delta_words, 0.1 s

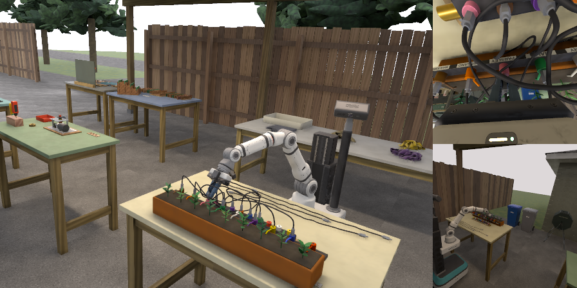R 10 686 1419, -44 77 -47, 73 1 -68, 14. Base. Camera 816, 2 29 96, 100 -6 0

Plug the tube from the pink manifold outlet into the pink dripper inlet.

R down 13 tipaway 1 close 14
